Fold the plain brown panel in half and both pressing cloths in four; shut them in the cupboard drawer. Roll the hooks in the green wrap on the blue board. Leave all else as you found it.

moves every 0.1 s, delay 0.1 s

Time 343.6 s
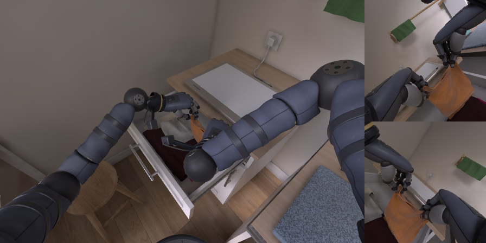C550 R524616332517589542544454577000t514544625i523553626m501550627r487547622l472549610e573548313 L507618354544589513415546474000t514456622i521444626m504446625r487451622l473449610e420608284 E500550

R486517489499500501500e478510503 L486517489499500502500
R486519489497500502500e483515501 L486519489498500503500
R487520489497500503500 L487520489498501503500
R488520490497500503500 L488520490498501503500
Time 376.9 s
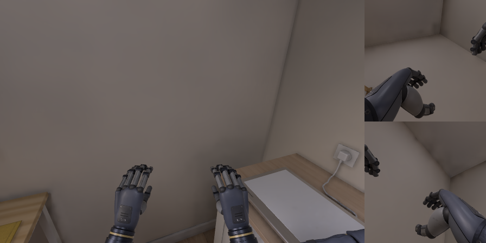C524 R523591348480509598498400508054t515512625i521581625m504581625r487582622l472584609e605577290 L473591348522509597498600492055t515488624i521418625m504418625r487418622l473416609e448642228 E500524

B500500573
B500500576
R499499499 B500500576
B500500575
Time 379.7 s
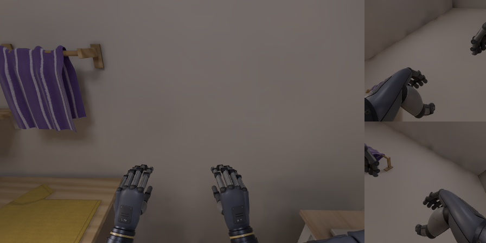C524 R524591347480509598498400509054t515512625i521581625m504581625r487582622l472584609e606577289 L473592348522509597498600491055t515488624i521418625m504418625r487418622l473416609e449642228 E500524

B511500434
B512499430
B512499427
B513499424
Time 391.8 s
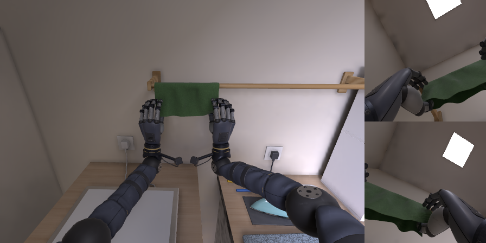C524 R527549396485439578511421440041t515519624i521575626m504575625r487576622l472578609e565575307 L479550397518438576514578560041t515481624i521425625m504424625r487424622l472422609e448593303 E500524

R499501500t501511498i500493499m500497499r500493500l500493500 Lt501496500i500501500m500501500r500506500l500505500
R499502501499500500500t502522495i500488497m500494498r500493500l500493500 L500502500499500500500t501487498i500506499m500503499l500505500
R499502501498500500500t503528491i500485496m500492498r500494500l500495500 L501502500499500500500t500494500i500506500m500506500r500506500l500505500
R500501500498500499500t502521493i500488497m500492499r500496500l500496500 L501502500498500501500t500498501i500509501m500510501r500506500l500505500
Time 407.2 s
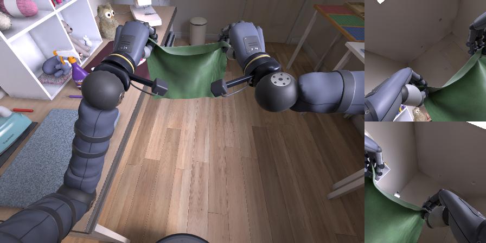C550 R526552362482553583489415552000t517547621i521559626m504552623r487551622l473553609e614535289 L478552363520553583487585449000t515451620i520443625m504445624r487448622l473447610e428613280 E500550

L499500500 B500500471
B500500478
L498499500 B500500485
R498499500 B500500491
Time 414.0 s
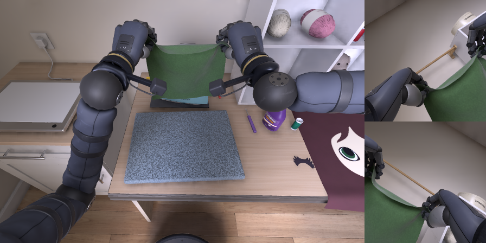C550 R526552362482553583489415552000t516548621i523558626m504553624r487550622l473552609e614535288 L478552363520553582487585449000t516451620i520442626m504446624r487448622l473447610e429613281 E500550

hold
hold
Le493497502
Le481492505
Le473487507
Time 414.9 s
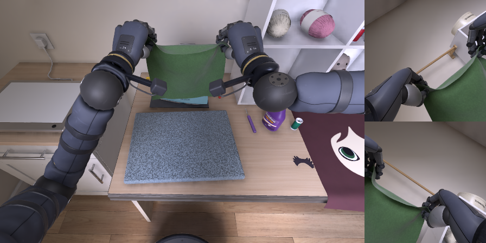C550 R526553362482553583489415552000t516548621i523558626m504553624r487550622l473552609e615536288 L478553363520553583487585449000t516451620i520442626m504446624r487448622l473447610e416607284 E500550

R496538501490498497500 L497539498489498502500e495509486
R496540502490498497500 L497540498489498502500e497510485
R497540502490498498500 L497540498489498502500e497509486
R496540501489499498500 L497540498490498502500
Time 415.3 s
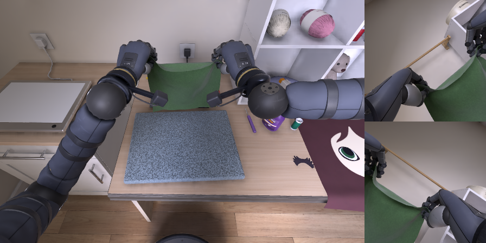C550 R524568362482564575485423562000t516548621i523558626m504553624r487550622l473552609e613539290 L476568362517564575486577437000t516451620i520442626m504446624r487448622l473447610e413609279 E500550

R496539501489499497500 L497540498490498502500
R496538501490498497500e495508506 L497538497490498503500i500517493
R498530498e497506504 L498530496493499502500
R500520495498499500500 L499521495
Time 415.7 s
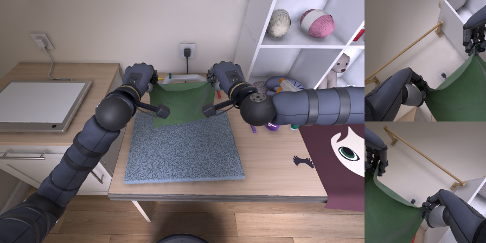C550 R523585362483575564480434573000t516549621i523558626m504553624r487550622l473552609e611543292 L475585360512575565486566426000t516450620i520442626m504446624r487448622l473447610e412613273 E500550

R501515493499500500500 L500515493
R501515492 L501514492
R500511487501500500500 L501511487501500500500
R501508481502500500500 L500508481502500500500
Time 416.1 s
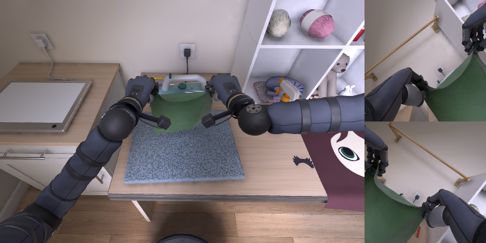C550 R523593360483577562480436574000t516549621i523558626m504553624r487550622l473552609e611547293 L475593358512577563486564425000t517450620i521442626m504447624r487448622l473447610e411616268 E500550

R501506477502500501500 L501505477502500499500
R501506476502500501500e504507496 L501505476502500499500
R501509477502500501500e502508497 L501509477502500500500e494506478
R501512479502500500500e500511498 L501513479502500500500
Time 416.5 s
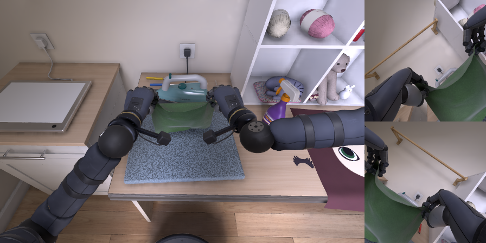C550 R523596351482575564480434572000t516549621i523558626m504553624r487550622l473552609e612551291 L475596349513575565486567427000t517450620i521442626m504447624r487448622l473447610e410619259 E500550

R501514479502500500500 L501514479502500499500
R501514478503500501500 L501514478502500499500
R501514478 L501514478502500500500
R500515478502500501500 L501515478503500500500
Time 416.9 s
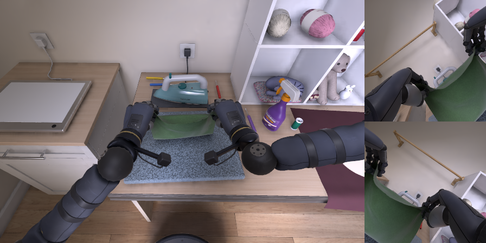C550 R524601341482572567481431570000t516549621i523558626m504553624r487550622l473552609e613556290 L475601340513572568487569429000t517450620i521442626m504447624r487448622l473447610e408622247 E500550

R500518477503500501500e497517499 L500518478503500500500
R501521475504500501500 L500521476503500499500
R501522475504500501500 L501523474504500499500
R501523475503500501500 L502523474504500499500e502497455
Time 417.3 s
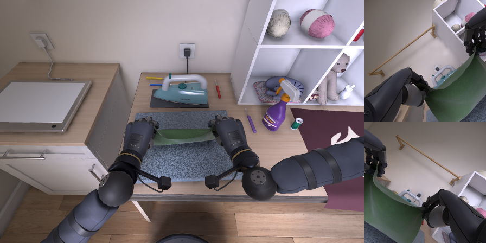C550 R524610330481568570482427566000t516549621i523558626m504553624r487550622l473552609e613567288 L476610328514569571487573432000t517450620i521442626m504447624r487448622l473447610e408622226 E500550

R501523475503500501500e500531487 L501523475504500499500r500501500e504495457
R501524475504500500500 L500523476504500499500e507493456
R501523478504500501500e499528485 L500522478504500500500e511493459
R501521482504500501500e499525484 L501521482504500500500e513493465
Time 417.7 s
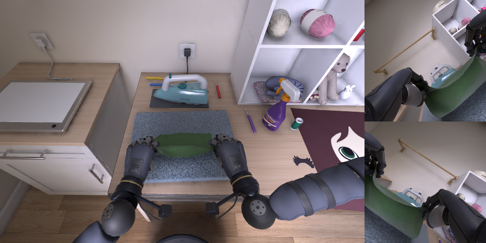C550 R524619321480565573483424563000t516548621i523558626m504553624r487550622l473552609e612577284 L476618319515565575488576436000t517450620i521442626m504447624r487449622l473447610e409620212 E500550

R501520484504500501500e498523486 L501521484505499499500e512493471
R500520484505500501500e497521486 L501521484505499499500e506493478
R500521484505500501500e498522484 L500521484504500499500e497493488
R501520485504500501500e497519486 L500519485504500499500e490494497
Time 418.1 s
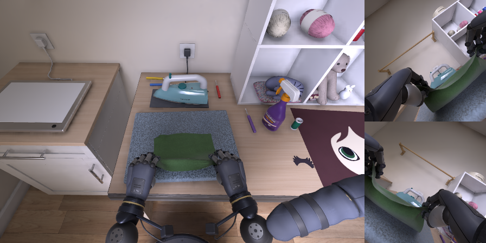C550 R524627314479560578484420557000t516548621i523558626m504553624r487550622l473552609e611587278 L476628312514560579489580441000t517451620i521442626m504447624r487449622l473447610e413617199 E500550

R501518490504500501500 L500517490504500499500e489497504
R500515495503500501500 L500515495504500499500e491500508
R500514498503500501500 L500514498504500500500e493501509
R500514498503500501500e497510492 L500513498503500500500e495501508
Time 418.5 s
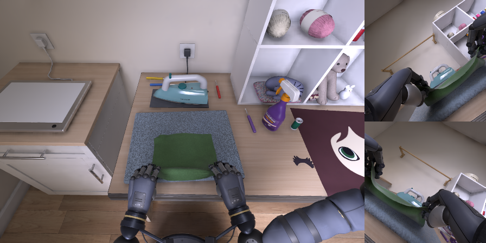C550 R525635309478554581486416553000t516548621i523558626m504553624r487550622l473552609e609594274 L477635307515555582490584446000t517451620i521443626m504447624r487449622l473447610e409616200 E500550

R500514497503500501500e498511489 L500513498503500499500e496501508
R500513496503500501500e498511490 L500512497503500499500e497502508
R500508498 L500508498e498502505
Le499501501
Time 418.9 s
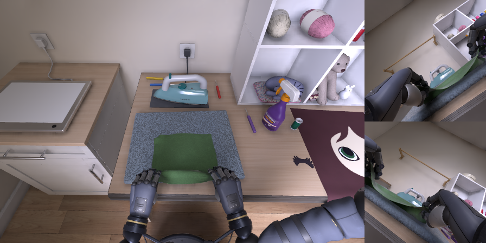C550 R525641308477550583487414549000t516548621i523558626m504553624r487550622l473552609e607598270 L477640306516550585491586451000t516451620i521443626m504447624r487449622l473447610e407617203 E500550

hold
hold
L500500500
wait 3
R500489506499500500500 L500489506
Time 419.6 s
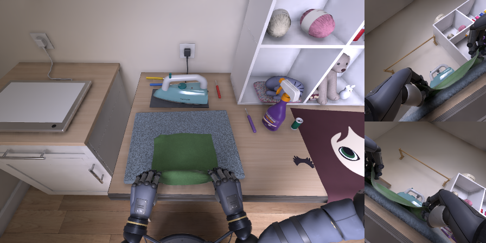C550 R525641308477550584487413548000t516548621i523558626m504553624r487550622l473552609e607599270 L477641306516550585491586451000t516451620i521443626m504447624r487449622l473447610e407617203 E500550

R500477511498500499500 L499477511499500500500
R500472513498500499500 L499472513498500500500
R500473513498500499500 L499473513497500501500e513501490
R500472517498500500500 L499473517497500501500e521505491
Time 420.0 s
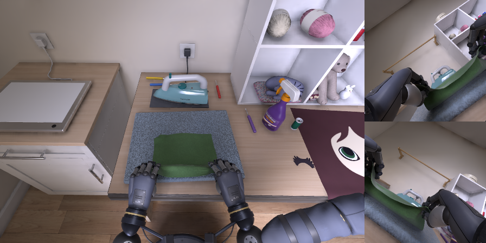C550 R525632312478553582486415551000t516548621i523558626m504553624r487550622l473552609e610594271 L476632311516552584491585449000t516451620i521443626m504447624r487449622l473447610e409617202 E500550

R499472522497500500500 L499472521497500501500e525508496
R499473524497500499500 L498472524497500500500e521511506
R499472524497500499500 L498471524498500500500e506511522
R499472523497500499500 L499472524498500501500
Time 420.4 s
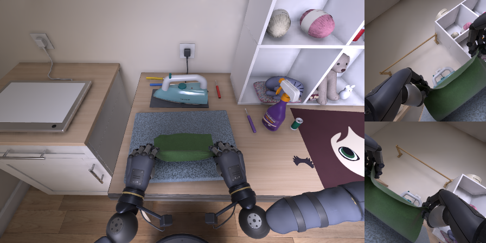C550 R524621321479556580485417554000t516548621i523558626m504553624r487550622l473552609e614587274 L476621320515556581490583445000t516450620i521443626m504447624r487449622l473447610e418620201 E500550

R499472524497500499500e504479510 L499473524497500501500
R498473527497500499500e503478512 L499474527496500501500
R498474531497500499500e502479512 L499475530496500501500
R499475533497500500500e501480511 L499475533497501501500
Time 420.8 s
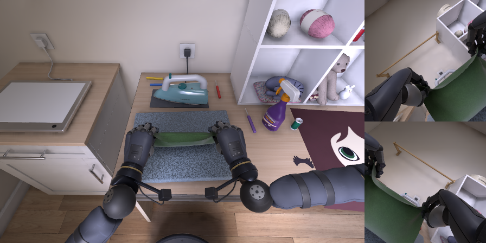C550 R524609332479560577484420558000t516548621i523558626m504553624r487550622l473552609e616578279 L476609331515560579489580441000t516450620i521443626m504447624r487449622l473447610e413624220 E500550

R499474534498500500500e500480511 L499474533497500500500
R499474533498500499500e499479511 L499474533497500500500
R499475533497500499500e498479511 L499475533497500500500
R499479533497500499500e497481511 L498479533497500501500
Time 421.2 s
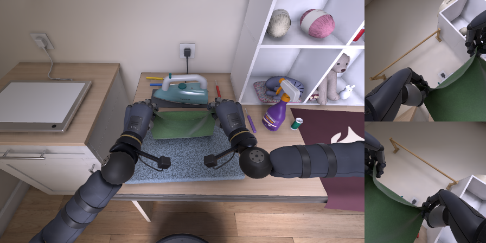C550 R523599347480563575483423561000t516548621i523558626m504553624r487550622l473552609e615569283 L475598345514563576488577438000t516450620i521443626m504447624r487449622l473447610e410623243 E500550

R498483533497500499500e495485511 L498483533497500501500
R498484533497500499500e494485511 L498485533497500500500
R499485533497500499500e493485511 L499485533497500500500
R499485533497500499500e493484511 L499485532497500500500
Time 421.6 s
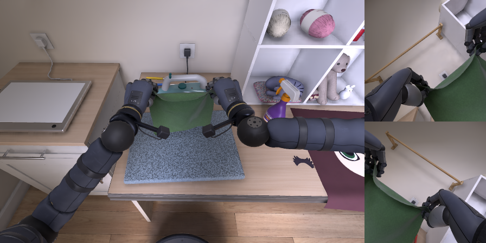C550 R523591361481567571482426565000t516548621i523558626m504553624r487550622l473552609e614562288 L474591359514567573488574434000t516450620i521443626m504447624r487449622l473447610e410618261 E500550

R499486531 L499486531497500501500
R499492525498500500500 L498492525
R499499518 L499498519499500500500
R499501515499500500500 L499501515499500500500
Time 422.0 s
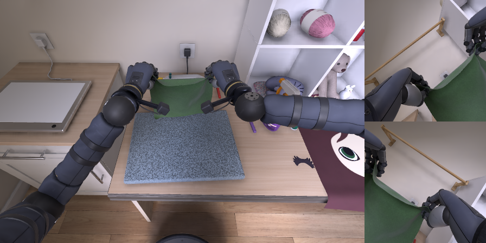C550 R522587373481570569482429568000t516549621i523558626m504553624r487550622l473552609e610557292 L474587371513570570487572432000t516450620i521443626m504447624r487449622l473447610e412612274 E500550

R500502513 L499501513499500500500
R500501508 L500502508
L500501503
R500500500
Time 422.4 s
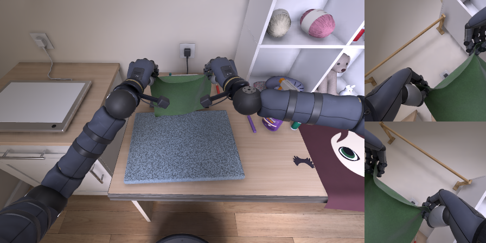C550 R522588378481571568482429568000t516549621i523558626m504553624r487550622l473552609e608557294 L474588376513571570487571431000t516450620i521443626m504447624r487449622l473447610e413611277 E500550

hold
R500500500
hold
hold
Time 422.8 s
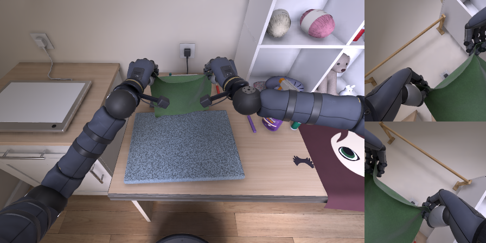C550 R522588378481570568482429568000t516549621i523558626m504553624r487550622l473552609e608557294 L474588376513570570487571431000t516450620i521443626m504447624r487449622l473447610e413611277 E500550

R500500500
L499500500
hold
hold
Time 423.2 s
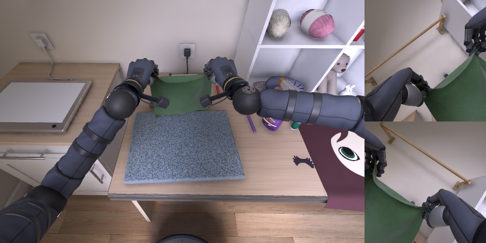C550 R522588378481570568482429568000t516549621i523558626m504553624r487550622l473552609e608557294 L474588376513570570487571431000t516450620i521443626m504447624r487449622l473447610e413611277 E500550

R500500500
hold
hold
hold
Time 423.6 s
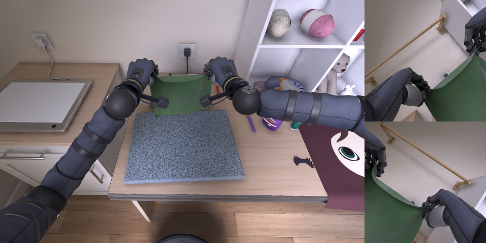C550 R522588378481570568482429568000t516549621i523558626m504553624r487550622l473552609e608557294 L474588376513570570487571431000t516450620i521443626m504447624r487449622l473447610e413611277 E500550

hold
R500507496 L500507496
R500514493e500505499 L501514493
R501518492 L501518491
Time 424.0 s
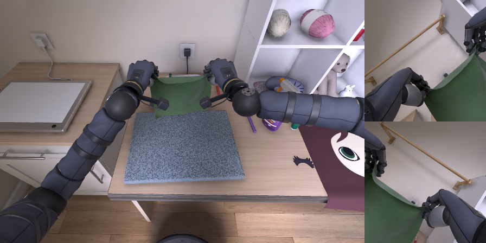C550 R522591376481571568482429568000t516549621i523558626m504553624r487550622l473552609e608559294 L474591374513571570487571431000t516450620i521443626m504447624r487449622l473447610e413613275 E500550

R501516491 L501516491
R501512488 L500512488
R500506485 L500507485
R500504483 L500504484
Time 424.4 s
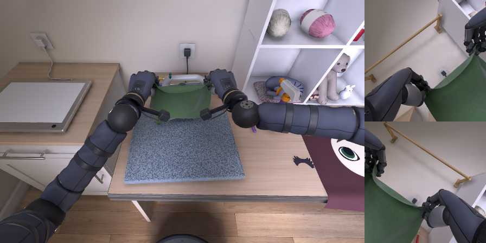C550 R522596372481570568482429568000t516549621i523558626m504553624r487550622l473552609e609561293 L474596370513570570487571431000t516450620i521443626m504447624r487449622l473447610e412615270 E500550

R500504483501500500500 L501504483501500500500
R501504484e505502495 L501505483
R501505483501500500500e503502496 L501505483
R501507480501500500500 L500507480501500500500e496505482
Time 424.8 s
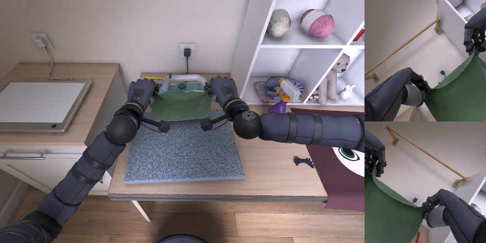C550 R523597365481570569482428567000t516549621i523558626m504553624r487550622l473552609e611563290 L474598363513570571487572432000t516450620i521443626m504447624r487449622l473447610e412618264 E500550

R501510476502500500500 L501510476502500499500e496507475
R501511473502500501500 L501511473503500499500e498508471
R501513473502500501500 L501512473
R501517474503500501500 L501517474503500500500
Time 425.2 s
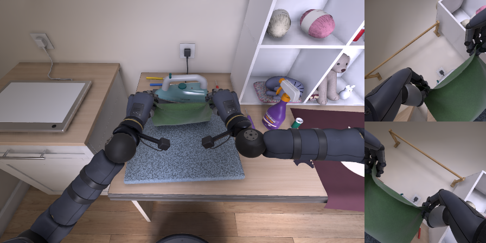C550 R523602354480567571483426565000t516548621i523558626m504553624r487550622l473552609e614568286 L474602352514567573488574434000t516450620i521443626m504447624r487449622l473447610e410622251 E500550

R501523474503500501500 L501523474503500500500
R501526473503500501500 L501526473503500499500
R501525474503500500500e499518491 L501525474504500499500
R501524477503500501500e498515493 L501524477
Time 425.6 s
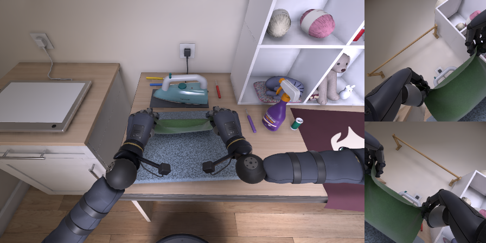C550 R524612342480564575483423561000t516548621i523558626m504553624r487550622l473552609e614576282 L475612340515563576488578438000t516450620i521443626m504447624r487449622l473447610e413625232 E500550

R501524480503500501500e497516493 L501524480503500500500
R501524481503500501500e497516493 L501524482503500499500
R501524481503500501500 L501524481503500499500e524500459
R501523481503500501500 L501523481504499500500e527497460
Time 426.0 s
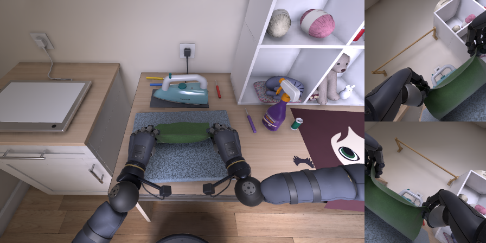C550 R524622334479560577485420558000t516548621i523558626m504553624r487550622l473552609e613583278 L475622332515560579489580441000t516450620i521443626m504447624r487449622l473447610e420625214 E500550

R500523481503500500500 L500523481504499500500e524495464
R501522481503500500500 L500523481503500499500e509493474
R501521481504500501500 L501521481503500499500e486493489
R500520480504500502500 L501520480504500499500
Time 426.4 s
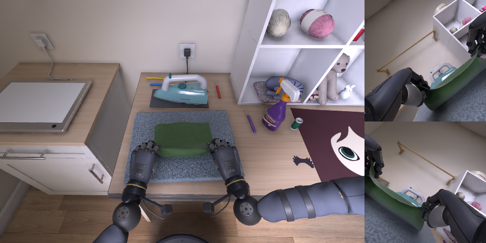C550 R524630327478556580485417554000t516548621i523558626m504553624r487550622l473552609e611588276 L475631325515556581490583445000t516450620i521443626m504447624r487449622l473447610e425623204 E500550

R500522478504500501500 L500521478505500499500
R501518479503500500500 L500517479504500499500
R501511481502500500500 L501510481
R501506483501500501500 L501506483501500500500
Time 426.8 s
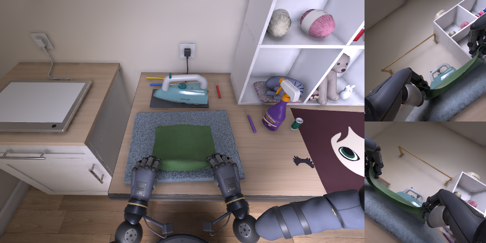C550 R524638318478551583486414550000t516548621i523558626m504553624r487550622l473552609e609595272 L476638316516551584491586450000t516451620i521443626m504447624r487449622l473447610e414620205 E500550

R501505483 L501505483
R501505483e498505496 L501505483
R501505484501500500500 L501505484501500500500
R500504488 L501504488
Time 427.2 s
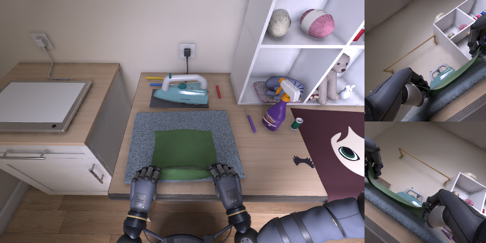C550 R525640311477551583487414549000t516548621i523558626m504553624r487550622l473552609e608598270 L476640309516550585491586450000t516451620i521443626m504447624r487449622l473447610e410617202 E500550

L500502495
hold
hold
hold
hold
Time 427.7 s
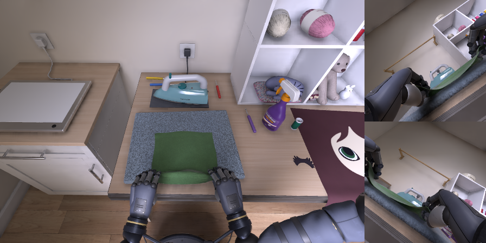C550 R525641309477550584487413548000t516548621i523558626m504553624r487550622l473552609e608599269 L476641306516550585491587451000t516451620i521443626m504447624r487449622l473447610e409617201 E500550

hold
R501499501t502516492 L499498501t502486493i499515494
R501497501t501508496i497488495m500498498r500503500l499503500 L499497501t500494498i499510496m500500499r500497500l499497500
R501496501t500493502i498498498m500504500r500509500l498508500 L499497501t499508503i499501499m500495501r500492500l499493500
R500497502t500487503i498501499m500506501l500508500 L499497501t498516504i499498500m500493502r501492499l499492500
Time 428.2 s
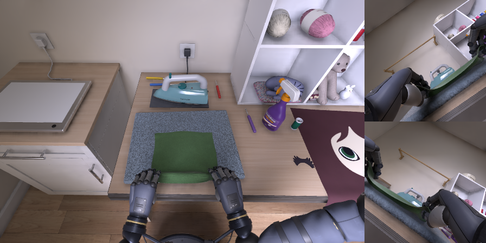C550 R525640309477550583487413548000t515548621i522558626m504554624r487553622l472555609e608598269 L476640307516550585491587451000t516451620i521441626m504445624r487446622l472444610e409616201 E500550

R500497502t500479504i499507499m501512501r501509499l500511500 L499496502t499522504i500494499m500489501r500489500l500492500
R501497501t500486502i500505500m500506501r500505500l501505500 L498497502t499514502i500496500m500495501r500495500
R506498501t500491501i500506500m500505500r500507500l500506500 L495498501t500507501i500495500m500496500r500495500l501494500
R510499501t500497500m500502500l500504500 L491499500t500502500i500497500m500498500r500497500
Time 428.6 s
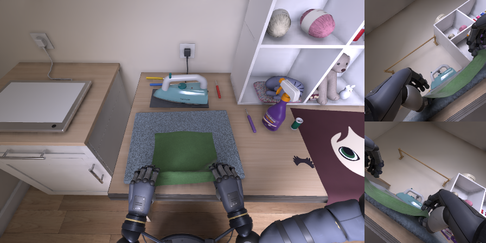C550 R525639309477550584487413548018t515530624i521563625m504563625r488562621l472564609e609598269 L475639308516550585491587451019t515471624i521438625m504437625r487437622l472436610e409616201 E500550

R511499501t500499500 L489499500e492495498
R512499501m500501500l500502500 L488499500t500501500i500498500r500498500l500498500e492494498
R514499501r500501500 L486499499m500499500e489493499
R516498501t500499500i500501500m500501500 L484498499t500501500r500499500e486492499
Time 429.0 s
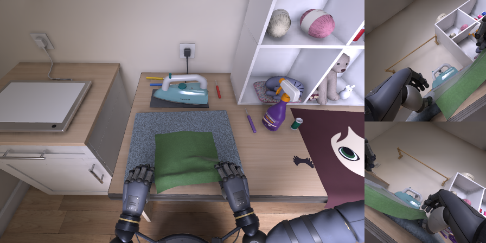C550 R530639310477550583487413548022t515528624i521565625m504565625r487566621l472568609e612595267 L471639308516550585491587451022t515472624i521434625m504435625r487434622l473432610e406615201 E500550

R517497501r500501500 L483498499e485491500
R517497501i500501500m500502500r500501500l500501500 L482496500t500501500i500499500m500499500r500499500l500499500e486490499
R516491504498499499500t500499500m500501500 L480490501497499500500e487488493
R516484508495498498500t500499500i500501500m500501500r500501500l500502500 L478483501495499501500t500501500i500499500m500498500r500499500l500499500e489486487
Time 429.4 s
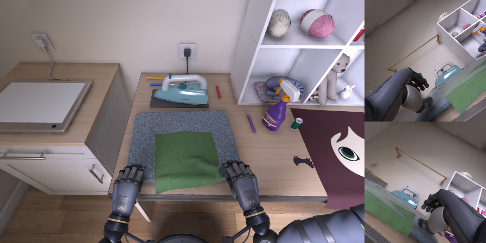C550 R538638310477551583487414549024t515527624i521566625m504567625r487567621l472569609e617590265 L463638307516550585491586451024t515473624i521434625m504434625r487433622l473431610e400611201 E500550

R516481510494498498500t500499500r500501500 L477479501494498501500t500501500r500499500e491485484
R515480510494498499500t500498500i500502500m500501500r500502500 L477478501494497501500t500502500i500499500r500498500l500499500e494485484
R515480510494498499500t500499500m500501500r500501500 L477478501494498501500i500499500r500499500e495485485
R515481512494498497500 L476479501494498501500t500501500e492485488
